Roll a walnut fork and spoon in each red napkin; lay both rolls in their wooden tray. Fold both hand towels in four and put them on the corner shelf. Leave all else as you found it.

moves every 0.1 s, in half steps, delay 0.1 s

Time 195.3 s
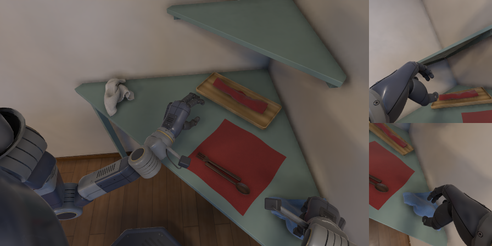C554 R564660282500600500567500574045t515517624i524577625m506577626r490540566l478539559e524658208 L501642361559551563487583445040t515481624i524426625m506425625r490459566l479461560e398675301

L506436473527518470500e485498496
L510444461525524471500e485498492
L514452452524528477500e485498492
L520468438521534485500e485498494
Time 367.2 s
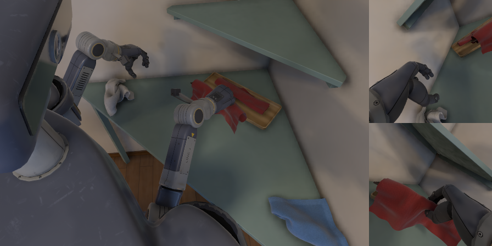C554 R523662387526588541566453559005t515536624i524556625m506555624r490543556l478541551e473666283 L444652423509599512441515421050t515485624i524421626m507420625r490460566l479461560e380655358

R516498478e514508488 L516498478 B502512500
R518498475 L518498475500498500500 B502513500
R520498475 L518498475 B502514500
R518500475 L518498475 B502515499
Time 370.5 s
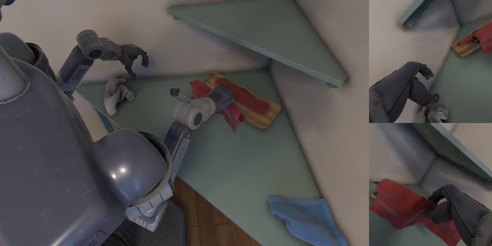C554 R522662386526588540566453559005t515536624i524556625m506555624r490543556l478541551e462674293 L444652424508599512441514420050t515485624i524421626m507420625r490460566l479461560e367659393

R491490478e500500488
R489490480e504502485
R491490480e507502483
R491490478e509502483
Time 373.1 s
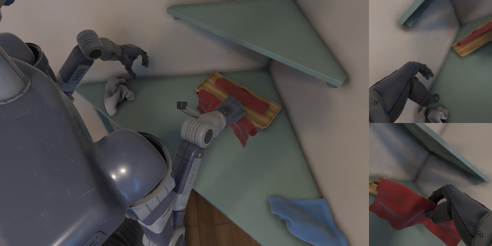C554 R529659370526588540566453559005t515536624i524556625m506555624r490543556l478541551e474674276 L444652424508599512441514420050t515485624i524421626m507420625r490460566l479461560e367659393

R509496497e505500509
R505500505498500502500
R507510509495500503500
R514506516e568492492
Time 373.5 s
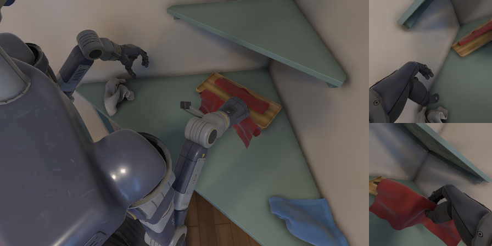C554 R531659369525588539566455559005t515536624i524556625m506555624r490543556l478541551e476674277 L444652424508599512441514420050t515485624i524421626m507420625r490460566l479461560e367659393

R523500522498500502500e582486497
R526500526
R526504528498500502500
R524504528497500504500
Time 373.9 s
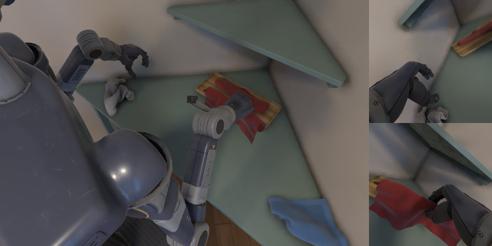C554 R536660375524590537567457560005t515536624i524556625m506555624r490543556l478541551e491672277 L444652424508599512441514420050t515485624i524421626m507420625r490460566l479461560e367659393

R524504526
R522504526498500502500
R520504527497500504500
R518504529499498506500
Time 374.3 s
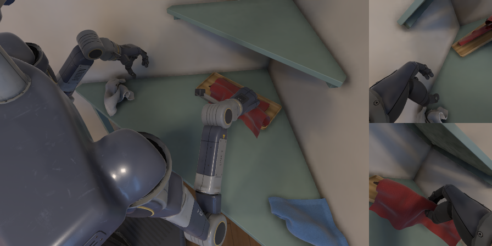C554 R541661380522591536568459561005t515536624i524556625m506555624r490543556l478541551e503668280 L444652424508599512442514420050t515485624i524421626m507420625r490460566l479461560e367659393

R511506532499498506500
R509506536497498506500
R506506539497498506500
R503506543497498506500
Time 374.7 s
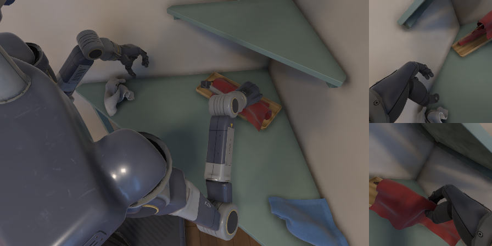C554 R544663389517593534569464563005t515536624i524556625m506555624r490543556l478541551e511664285 L444652424508599512442514420050t515485624i524421626m507420625r490460566l479461560e367659393

R503508545499496506500e532476531
R501508543499496506500
R502508541497498506500t500507498i499496499m500497499
R504508539497498506500i499497499r499500499
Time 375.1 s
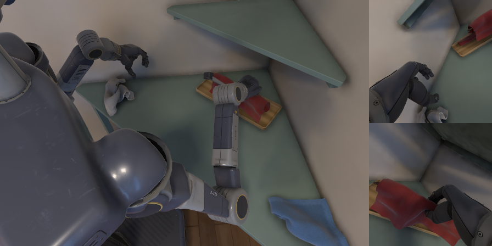C554 R545665399512594532569469565005t515536624i524556625m506555624r490543556l478541551e517659292 L444652424508599512441514420050t515485624i524421626m507420625r490460566l479461560e367659393

R507510535499498506500
R507510531499498506500
R508510528497498506500
R510508524495498503500
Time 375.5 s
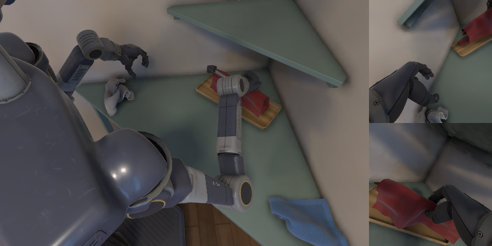C554 R546668407507595530569474567004t515536623i523557625m506555624r489543556l478541551e521655299 L444652424508599512441514420050t515485624i524421626m507420625r490460566l479461560e367659393

R510510524495500503500
R511510522495500503500
R509512522495500505500
R509512520495500505500
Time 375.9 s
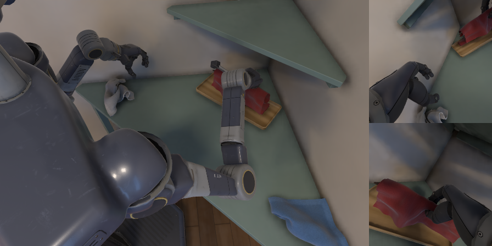C554 R549670412504596526570479568004t515536623i523557625m506555624r489543556l478541551e523651305 L444652424508599512441514420050t515485624i524421626m507420625r490460566l479461560e367659393

R509512520495500503500
R509514518493500503500
R512514516493500505500
R510512514495498503500
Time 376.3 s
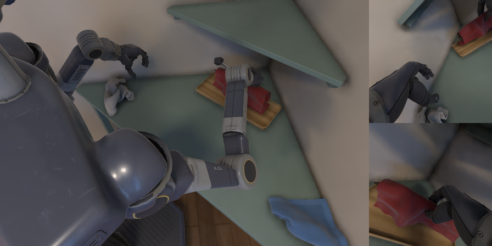C554 R551674417500598522570485569004t515536623i523557625m506555624r489543556l478541551e524647310 L444652424508599512441514420050t515485624i524421626m507420625r490460566l479461560e367659393

R505506507
R502502500500500500500
Re506494499
R499498496
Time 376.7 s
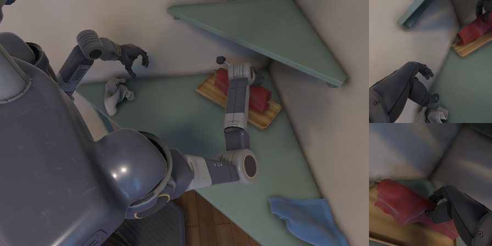C554 R552675419499598520570486570004t515536623i523557625m506555624r489543556l478541551e524646313 L444652424508599512441514420050t515485624i524421626m507420625r490460566l479461560e367659393

hold
hold
hold
hold
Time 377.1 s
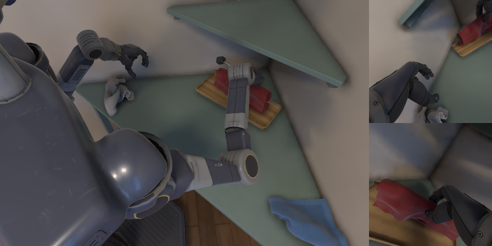C554 R552675418499598520570486570004t515536623i523557625m506555624r489543556l478541551e525645312 L444652424508599512441514420050t515485624i524421626m507420625r490460566l479461560e367659393

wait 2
R500506500497500504500
R500512500
R500514500495500503500
R498514498495500505500
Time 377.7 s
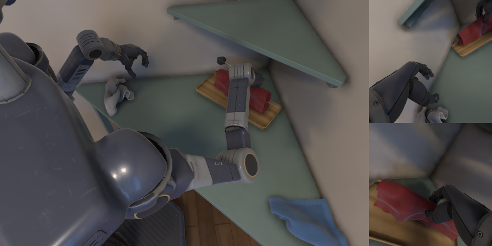C554 R552677419497598519570488570004t515536623i523557625m506555624r489543556l478541551e525645313 L444652424508599512441514420050t515485624i524421626m507420625r490460566l479461560e367659393

R498512498495500505500
R498512498495500503500
R498512498495500505500
R497510495493500507500
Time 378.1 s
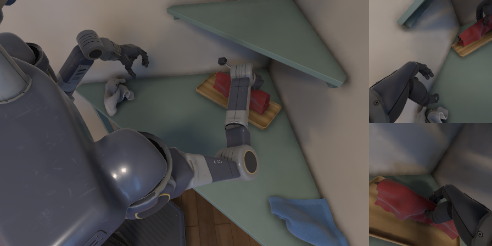C554 R552680419494599515571494571004t515536623i523557625m506555624r489543556l478541551e524644315 L444652424508599512441514420050t515485624i524421626m507420625r490460566l479461560e367659393

R493510491493498507500
R490508488493498505500
R490510486491500505500
R488508486491500507500
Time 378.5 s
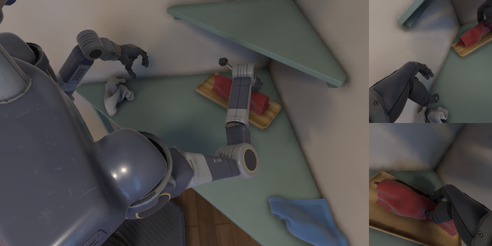C554 R550683417489599509570502571004t515536623i523557625m506555624r489543556l478541551e524643316 L444652424508599512441514420050t515485624i524421626m507420625r490460566l479461560e367659393

R488508486493500507500
R488506488493498507500i500496499
R490506488493498507500
R492506489493500505500
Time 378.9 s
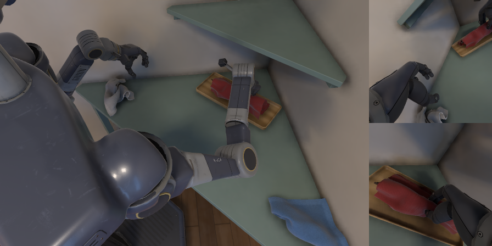C554 R547685414483599502569510571004t515536623i523557625m506555624r489543556l478541551e524643316 L444652424508599512441514420050t515485624i524421626m507420625r490460566l479461560e367659393

R492506489493500503500
R491504491493500505500
R493504491493500505500
R493504491495500505500
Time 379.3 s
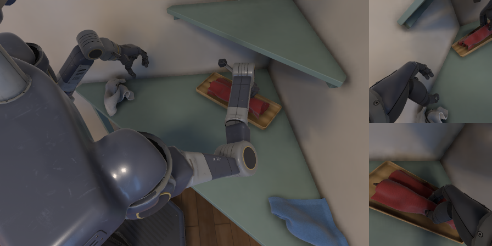C554 R545687412480598497569516571004t515536624i524556625m506555624r489543556l478541551e524643317 L444652424508599512441514420050t515485624i524421626m507420625r490460566l479461560e367659393

R494504489495498505500
R494504489493498505500
hold
hold
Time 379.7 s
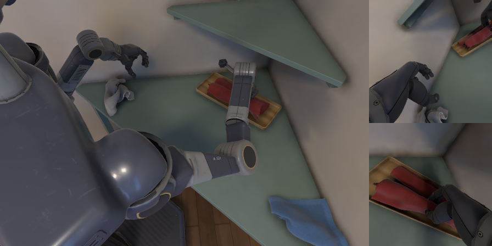C554 R544688410477597493568522570004t515536624i524556625m506555624r489543556l478541551e524643318 L444652424508599512441514420050t515485624i524421626m507420625r490460566l479461560e367659393

R498500498
hold
R500498500
R505492505502496498500
R509488509505492497500
R508490511505492497500
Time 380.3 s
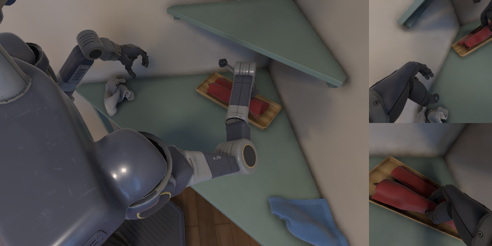C554 R544688410477597493567522571004t515536624i524556625m506555624r489543556l478541551e524642318 L444652424508599512441514420050t515485624i524421626m507420625r490460566l479461560e367659393

R507492509504492499500
R505494505504492499500
R504496503505492497500
R502500498504496503500
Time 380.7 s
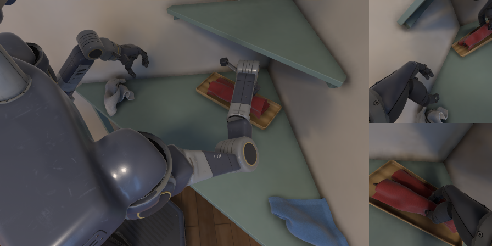C554 R546686413479598494563518576004t515536624i524556625m506555624r489543556l478541551e524641319 L444652424508599512441514420050t515485624i524421626m507420625r490460566l479461560e367659393

R499504496503500509500
R499508494502502510500
R497510493501502508500
R497508493501504506500
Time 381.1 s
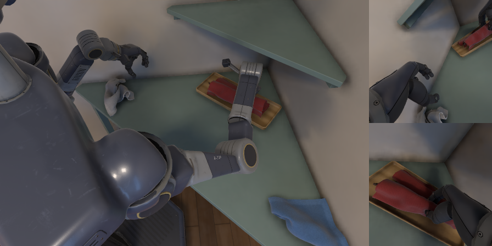C554 R546687413476597496561518577004t515536624i524556625m506555624r489543556l478541551e524642318 L444652424508599512441514420050t515485624i524421626m507420625r490460566l479461560e367659393

R495506493501506506500
R495506491501506504500
R493506491501506504500
R493506491499506504500
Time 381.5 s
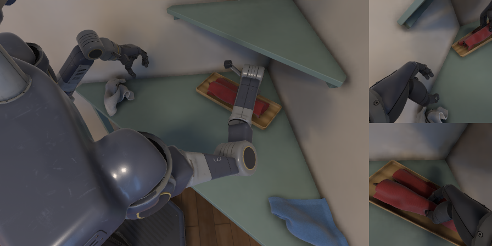C554 R546689412471596498563521575004t515536624i524556625m506555624r489543556l478541551e524643317 L444652424508599512441514420050t515485624i524421626m507420625r490460566l479461560e367659393

R493504491499506504500
R494504489501506504500e504504490
R494504489501506504500
R495502493500504502500
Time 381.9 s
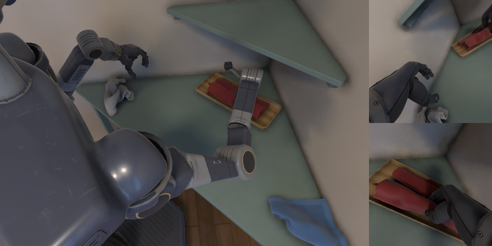C554 R544690410468595499565523572004t515536624i524556625m506555624r489543556l478541551e524645315 L444652424508599512441514420050t515485624i524421626m507420625r490460566l479461560e367659393

hold
hold
hold
hold
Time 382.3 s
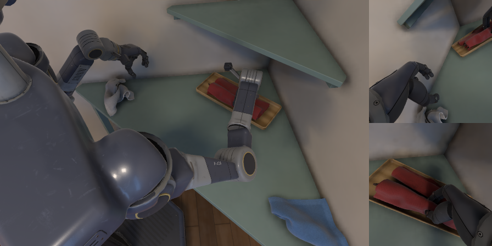C554 R544691410467594500567524571004t515536624i524556625m506555624r489543556l478541551e524645315 L444652424508599512441514420050t515485624i524421626m507420625r490460566l479461560e367659393

Rt501503499i499500500m500501500r500499502l501500501
R499498496t500495500i500507500m500508500r500499504l501498505
Rt500489501i500512500m500513501r501498509
R498500498t500487501i500512500m500513501r500499505l501498507
Rt500491501m500508501
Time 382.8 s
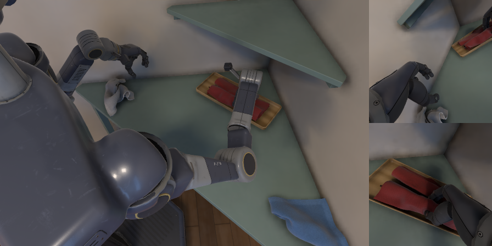C554 R544691409467594500567524571014t515533624i524562625m506562625r490541560l478540554e524645314 L444652424508599512441514420050t515485624i524421626m507420625r490460566l479461560e367659393

Rt500496500i500503500m500503500r500500502l500500504
Rr500499503
Rr500500502
Rr500500502
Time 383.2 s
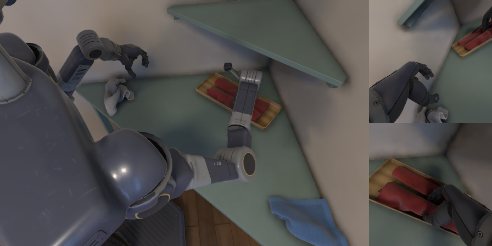C554 R543691409467594500566524571030t515524624i524570625m506569625r490541564l478539559e524645314 L444652424508599512441514420050t515485624i524421626m507420625r490460566l479461560e367659393

Rr500500501
hold
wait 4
Rt500497500i500503500m500503500
R498494498502500498500
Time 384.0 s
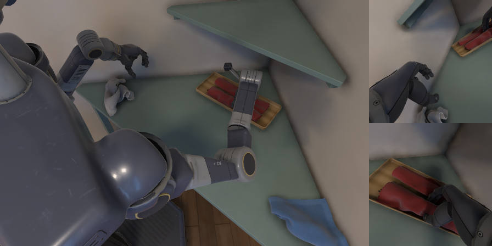C554 R543691409467594500567524571031t515524624i524570625m506569625r490540566l478539560e524645314 L444652424508599512441514420050t515485624i524421626m507420625r490460566l479461560e367659393

R500490498505500497500i500502500
R500488498505500497500
R499486496505500497500
R497486495505500495500
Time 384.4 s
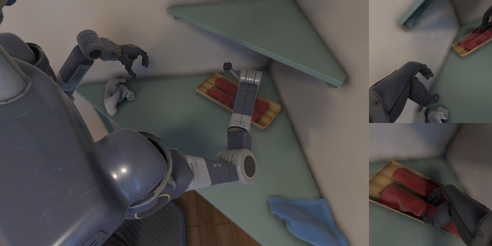C554 R544689409469595502567520571036t515521624i524572625m506572625r490540566l478539560e524646313 L444652424508599512441514420050t515485624i524421626m507420625r490460566l479461560e367659393

R499486496505500495500t500498500i500502500m500502500
R499484496505500493500
R497482495504498490500
R497480495504496488500
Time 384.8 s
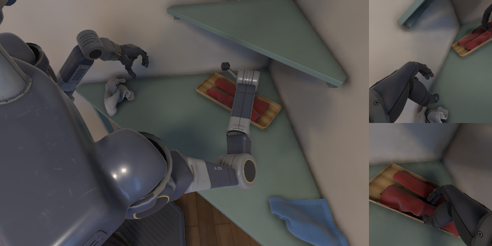C554 R544686409474596506568514572039t515520624i524574625m506574625r490540566l478539560e524647311 L444652424508599512441514420050t515485624i524421626m507420625r490460566l479461560e367659393

R497480495504498486500
R497480495504498488500
R497480493502496488500
R497478491502496486500
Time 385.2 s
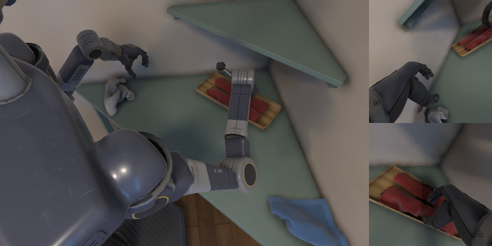C554 R543682408482598508567506574040t515519624i524574625m506574625r490540566l478539560e524648309 L444652424508599512441514420050t515485624i524421626m507420625r490460566l479461560e367659393

R497476491504498486500
R496476489504498488500
R492474485504496490500
R491474478502496488500
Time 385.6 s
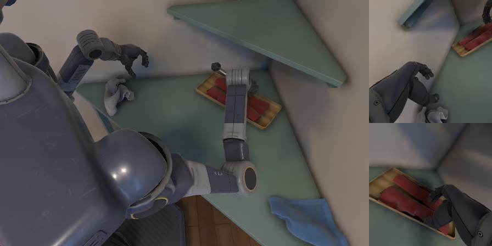C554 R543678407491599510566499575040t515519624i524574625m506574625r490540566l478539560e524649306 L444652424508599512441514420050t515485624i524421626m507420625r490460566l479461560e367659393

R488472472502496488500e504504476
R483470465502496488500e502506472
R482470459502496490500e499510469
R479470454502496490500e495514467
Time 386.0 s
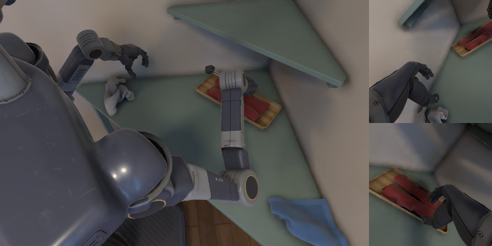C554 R541671400501599512563491577040t515519624i524574625m506574625r490540566l478539560e524651301 L444652424508599512441514420050t515485624i524421626m507420625r490460566l479461560e367659393

R477468452502496488500e493514467
R476466448502496488500e491514466
R476468448502496490500e491514466
R485480465501496494500
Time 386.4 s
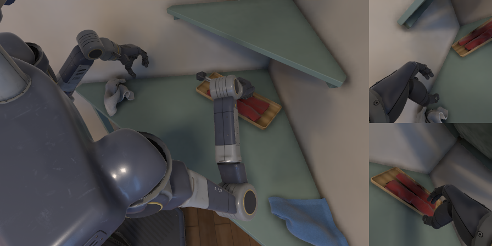C554 R536664390509599514559484579040t515519624i524574625m506574625r490540566l478539560e522654293 L444652424508599512441514420050t515485624i524421626m507420625r490460566l479461560e367659393

R496492487
hold
hold
hold
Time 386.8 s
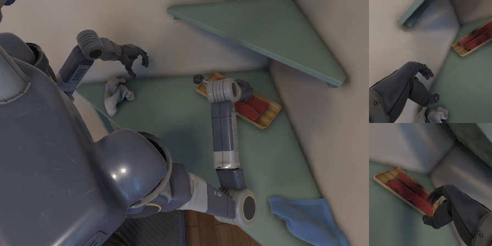C554 R535662387510598514558483580040t515519624i524574625m506574625r490540566l478539560e521655290 L444652424508599512441514420050t515485624i524421626m507420625r490460566l479461560e367659393

hold
R498498498
R498498500
R498498500
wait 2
